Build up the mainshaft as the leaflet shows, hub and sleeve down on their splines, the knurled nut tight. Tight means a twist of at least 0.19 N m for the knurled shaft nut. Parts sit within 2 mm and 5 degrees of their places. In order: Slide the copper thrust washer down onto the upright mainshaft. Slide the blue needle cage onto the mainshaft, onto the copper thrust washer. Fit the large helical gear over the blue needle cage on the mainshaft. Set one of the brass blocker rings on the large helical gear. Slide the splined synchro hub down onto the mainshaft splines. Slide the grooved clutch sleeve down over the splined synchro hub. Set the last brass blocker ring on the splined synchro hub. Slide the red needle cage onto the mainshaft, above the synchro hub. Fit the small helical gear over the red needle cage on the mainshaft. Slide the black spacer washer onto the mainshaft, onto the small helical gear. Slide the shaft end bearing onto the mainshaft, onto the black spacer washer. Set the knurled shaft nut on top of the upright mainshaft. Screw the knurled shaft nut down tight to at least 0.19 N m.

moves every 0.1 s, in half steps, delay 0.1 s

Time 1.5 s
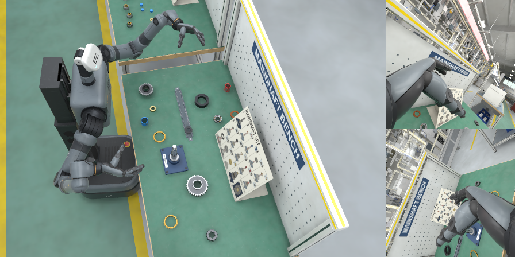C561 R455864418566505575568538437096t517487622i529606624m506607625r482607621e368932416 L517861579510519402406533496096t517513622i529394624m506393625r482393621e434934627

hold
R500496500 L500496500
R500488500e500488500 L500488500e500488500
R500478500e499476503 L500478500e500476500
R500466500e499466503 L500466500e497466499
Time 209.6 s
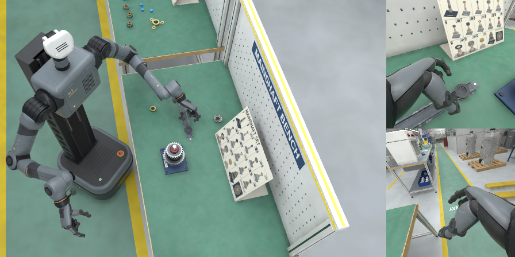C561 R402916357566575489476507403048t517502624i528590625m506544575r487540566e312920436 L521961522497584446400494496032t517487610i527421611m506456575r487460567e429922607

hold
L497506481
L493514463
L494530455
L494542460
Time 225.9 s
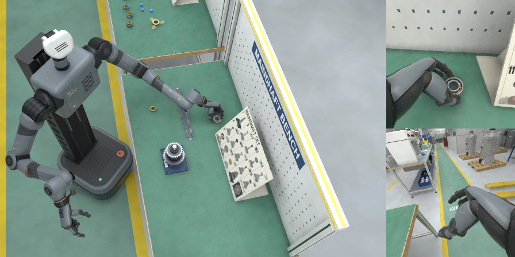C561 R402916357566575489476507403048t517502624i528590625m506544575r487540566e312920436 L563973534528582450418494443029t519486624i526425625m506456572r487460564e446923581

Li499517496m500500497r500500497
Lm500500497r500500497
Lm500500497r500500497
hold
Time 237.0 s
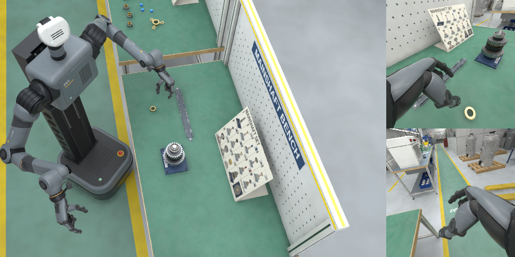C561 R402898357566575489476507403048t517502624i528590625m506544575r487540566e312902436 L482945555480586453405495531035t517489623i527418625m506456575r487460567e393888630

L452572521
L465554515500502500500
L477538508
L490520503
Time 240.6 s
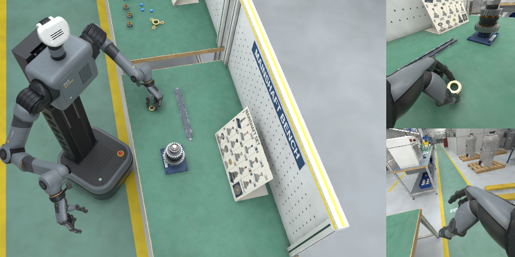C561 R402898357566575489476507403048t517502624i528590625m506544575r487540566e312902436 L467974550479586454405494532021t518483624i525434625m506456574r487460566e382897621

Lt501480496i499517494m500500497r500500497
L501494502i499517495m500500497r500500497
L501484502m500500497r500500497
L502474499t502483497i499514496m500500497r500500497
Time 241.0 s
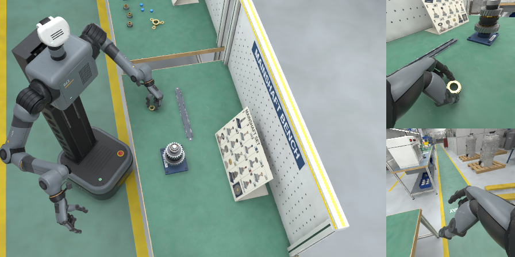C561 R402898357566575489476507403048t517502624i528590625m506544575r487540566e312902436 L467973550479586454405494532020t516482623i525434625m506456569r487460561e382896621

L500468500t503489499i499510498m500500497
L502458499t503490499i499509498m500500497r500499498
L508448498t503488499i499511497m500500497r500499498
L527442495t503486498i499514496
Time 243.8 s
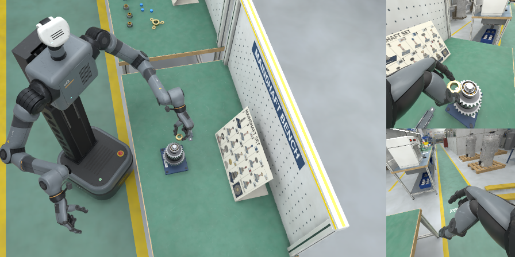C561 R402898357566575489476507403048t517502624i528590625m506544575r487540566e312902436 L509926477472587458412494547020t518482624i525434625m506455563r486457556e448903581

hold
hold
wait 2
L491498487
L482498471
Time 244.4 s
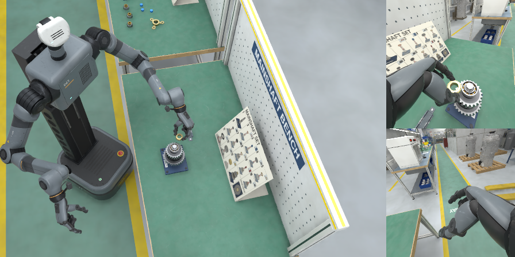C561 R402898357566575489476507403048t517502624i528590625m506544575r487540566e312902436 L509925478473587458412494546020t518482624i525434625m506455563r486457556e448903582

L478500460499500503500
L478502460
L483506468
L487512477
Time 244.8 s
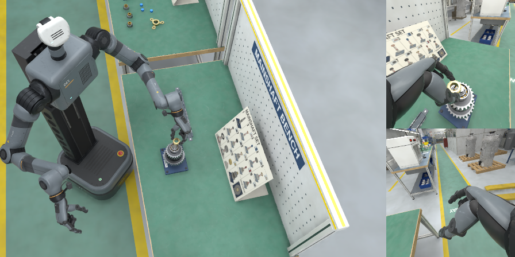C561 R402898357566575489476507403048t517502624i528590625m506544575r487540566e312902436 L504926470471586458412493546020t518482624i525434625m506455563r486457556e448904576

L492516486
L497518495
L498518501
L498516501
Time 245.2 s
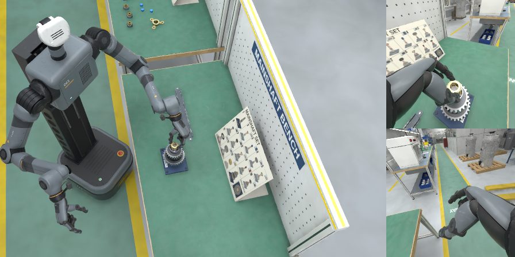C561 R402898357566575489476507403048t517502624i528590625m506544575r487540566e312902436 L503929466472586458412493546020t518482624i525434625m506455563r486457556e447905574

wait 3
Lt502485497i499514495
Lt501495500i500505499
Lt500501500i500499500
Lt500501500i500499500
L500502500t500502500i500499500
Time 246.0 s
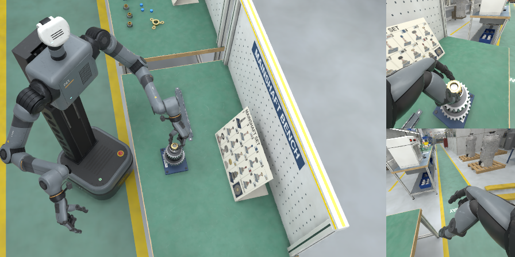C561 R402898357566575489476507403048t517502624i528590625m506544575r487540566e312902436 L503931467472586458412494546023t518483624i525432625m506455563r486457556e446906574

Lt500502500i500498500
L500500500t500505500i500493500m500500502r500501502
Lt500509500i501486500m500501506r500502505
Lt500513500i502484500m500500506r500503506
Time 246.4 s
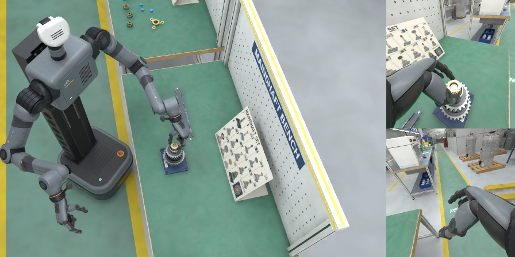C561 R402898357566575489476507403048t517502624i528590625m506544575r487540566e312902436 L503931466471586458412493547029t518487624i526427625m506455564r486457557e446906574

Lt499514500i501484500m500500506r500502507
Lt499508500m500500505r500501505
Lt500502499m500501505
L500500500502500499500r500500502
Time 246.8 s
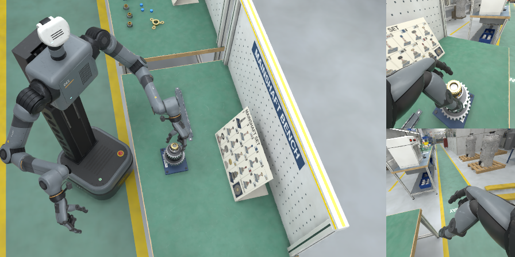C561 R402898357566575489476507403048t517502624i528590625m506544575r487540566e312902436 L503931466471586458412494546052t517501624i528409625m506456572r487460565e446906574

L497500499511502492500
L495500498522504481500
L494498497527504478500
L492498498529504477500
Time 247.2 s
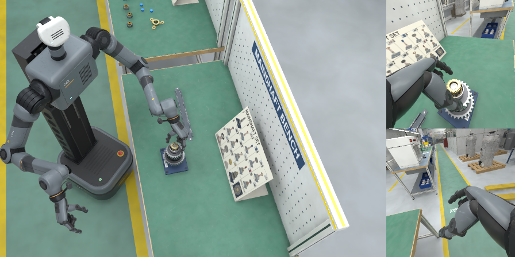C561 R402898357566575489476507403048t517502624i528590625m506544575r487540566e312902436 L502931467479592468412496547050t517499623i528408625m506457575r487460567e447905573

L492500498527506478500
L494500497523504480500
L497500499514502488500
hold
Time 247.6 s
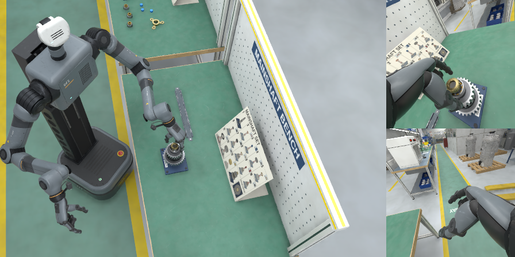C561 R402898357566575489476507403048t517502624i528590625m506544575r487540566e312902436 L501931467493599487413500550050t517499623i528408625m506457575r487460567e450902569

hold
hold
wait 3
L493502517
L489502534
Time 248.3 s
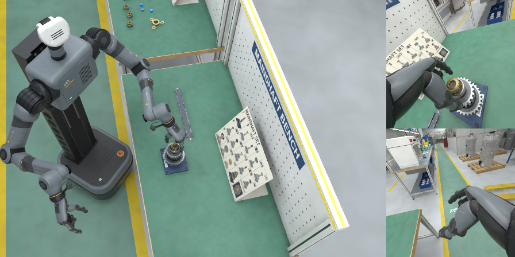C561 R402898357566575489476507403048t517502624i528590625m506544575r487540566e312902436 L501931467493599487413500550050t517499623i528408625m506457575r487460567e451902569

L481500524
L473498505
L473500492
L472500486i500503500
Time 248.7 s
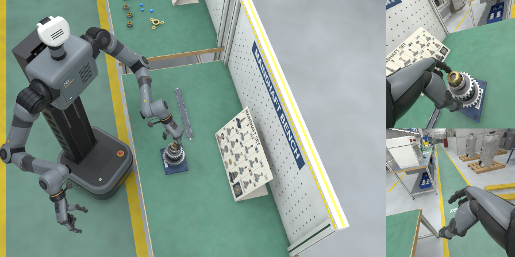C561 R402898357566575489476507403048t517502624i528590625m506544575r487540566e312902436 L498932471494599487413501550052t517499623i528405625m506457575r487460567e448904573

L470500487i500506500
L471498493i499509501
L475498500i499510501
L479500507i499511501
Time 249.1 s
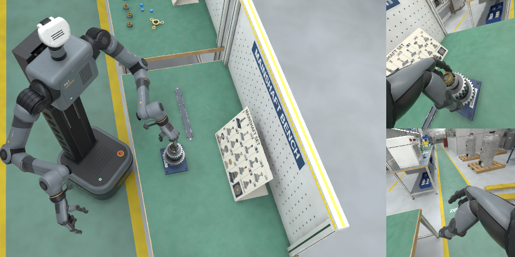C561 R402898356566575489476507403048t517502624i528590625m506544575r487540566e312902436 L492932468493599487413501550053t517499623i528402624m506457575r487460567e447905572

L483500514i499511501
L487500518i499510501
R502498504 L493502524i499507501
L499502528i500504501
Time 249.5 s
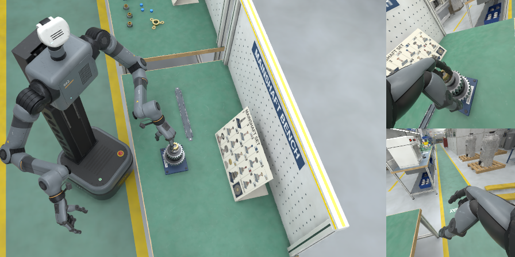C561 R402898356566575489476507403048t517502624i528590625m506544575r487540566e312902436 L488931469493599487414501550049t517499623i527411625m506457575r487460567e445906574

L505502527i500501500
L511502524i500497500
R500500500 L516502521i501495500e507494517
L520502519i501493500
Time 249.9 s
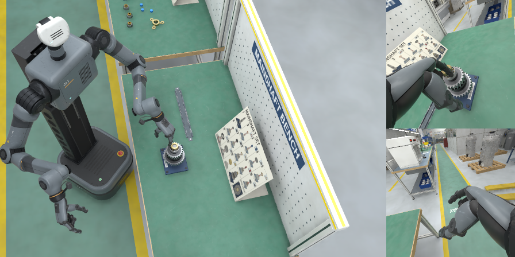C561 R402898357566575489476507403048t517502624i528590625m506544575r487540566e312902436 L488931475493599487414501551046t517500623i527417625m506457575r487460567e444906578

L524502514i501491499
L526502511i501489499
L526502502i501487499
L524502494i502486499
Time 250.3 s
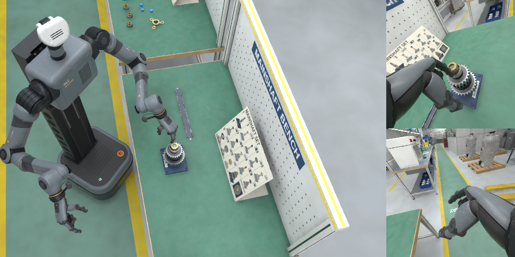C561 R402898357566575489476507403048t517502624i528590625m506544575r487540566e312902436 L491932478493599487413501550046t517500623i527417626m506457575r487460567e445905581

R501502497 L521502484i502484498
L516502475i502484498
L507500471i501487498
R497502495 L498498467
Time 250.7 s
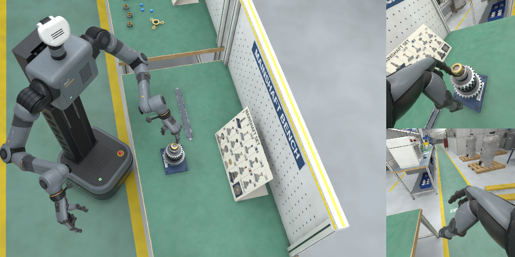C561 R402897357566575489476507403048t517502624i528590625m506544575r487540566e312902436 L496932478494599488413500549051t517500623i528407625m506457575r487460567e447905579

L493498470i500499499
L491498475i500504500
R502500504 L488498482500502500500i500507501
L485498485i499508502
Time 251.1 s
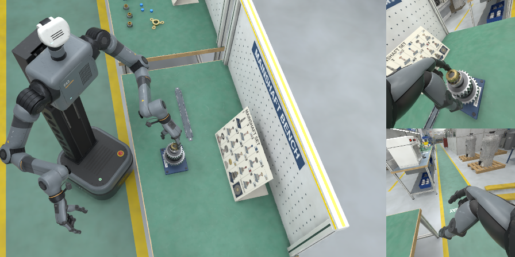C561 R401898356566575489476507403048t517502624i528590625m506544575r487540566e311902436 L496932471493599487413500549055t517499623i529398623m506457575r487460567e448904574

L483500489i499509502
R500498500 L480500493i499511502
L477500499i499511502
L478500505i499512502
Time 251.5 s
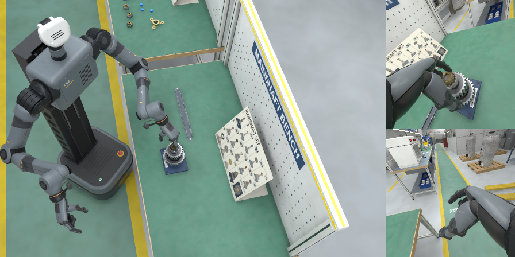C561 R402898356566575489476507403048t517502624i528590625m506544575r487540566e312902436 L493932468493599487413500550054t517499623i528401624m506457575r487460567e447905572

R499498503 L483502514i499512501
L486502521i499511501
L493502524i499508501
L498502526
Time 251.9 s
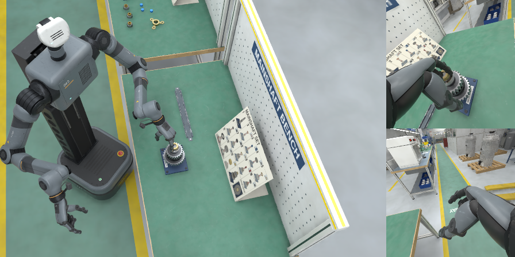C561 R402898356566575489476508403048t517502624i528590625m506544575r487540566e312902436 L488932470493599487414500551049t517499623i527412625m506457575r487460567e446906574

L505502527i500501500
L511502524i500498500
R500500500 L516502521i501495500
L520500519i501493499
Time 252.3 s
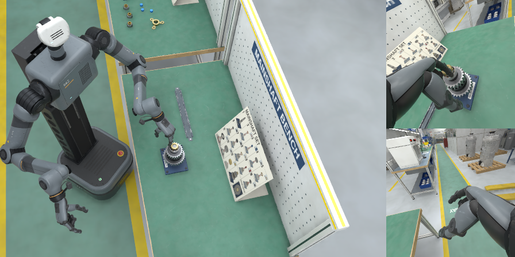C561 R402898357566575489476507403048t517502624i528590625m506544575r487540566e312902436 L488932475493599487414501551046t517500623i527418626m506457575r487460567e444906578

L522500515i501491499
L525502509i501489499
L526502502i501487499
L524502494i502486499
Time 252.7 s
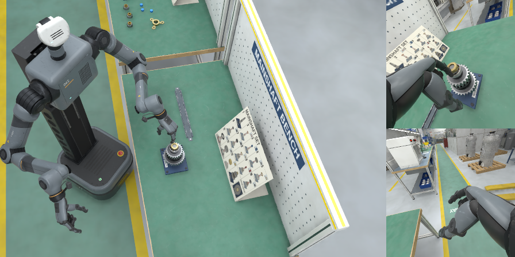C561 R402898357566575489476507403048t517502624i528590625m506544575r487540566e312902436 L491932478493599487414500550046t517500623i527417625m506457575r487460567e445906581

R501502497 L521502484i502484498
R500504496 L515502478i502483498e514490483
L507500471i502485498
R497504495 L500498466
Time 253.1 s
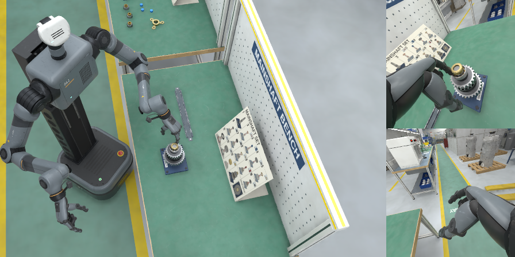C561 R402897357566575489476507403048t517502624i528590625m506544575r487540566e312902436 L496932478493599488413500549051t517500623i528408625m506457575r487460567e447904579

L494498469i500498499
L489498476i500503500
R502498504 L489498483i500506501
L488500486i499508502
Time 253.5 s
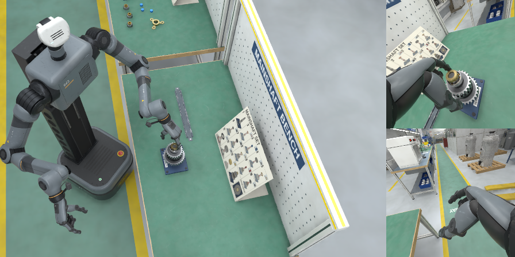C561 R401898356566575489476507403048t517502624i528590625m506544575r487540566e311902436 L495932471493599488413500550056t517499623i529398623m506457575r487460567e448904574

R504498503 L484500491i499509502
L481500494i499510502
L478500501i499511502
L478500505i499511502
